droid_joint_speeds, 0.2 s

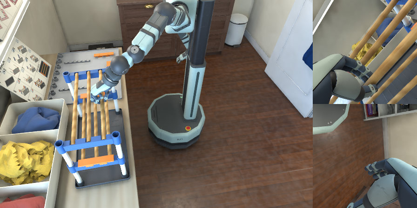R joints -10 3 3 29 36 63 6, -96 -347 558, -15 -52 -84, 96 12 -25, 81, tips 13 -10 103, 18 89 104, 3 90 105, -11 90 102. L joints 152 49 -38 61 -20 -40 -38, 458 658 1144, -1 2 -100, -99 -11 0, 12, tips 13 -27 105, 20 -52 106, 6 -52 106, -9 -37 47. Torso joints 824. Base. Camera 280 1346 1854, -5 -67 -74, -100 8 0

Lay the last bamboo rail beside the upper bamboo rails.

[0.00, 0.00, 0.00, -0.01, -0.01, 0.00, 0.00, 0.00, 0.000, 0.000, 0.000, 0.000, 0.000, 0.000, 0.000, 0.000, 0.000, 0.000, 0.000, 0.000, 0.02, -0.01, -0.01, 0.00, 0.00, -0.02, 0.01, 0.85, 0.000, 0.020, 0.005, 0.005, -0.011, 0.001, -0.001, -0.011, 0.001, 0.000, 0.000, 0.000, 0.000, 0.000, 0.000, 0.00]
